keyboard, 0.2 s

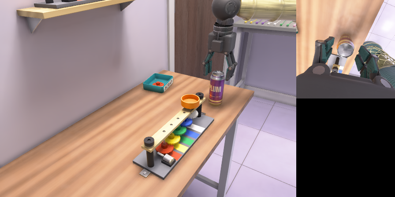R 240 349 772, 0 100 0, 79 0 -61, 72. Camera 488, -3 50 87, 100 6 0

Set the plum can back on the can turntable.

> f20
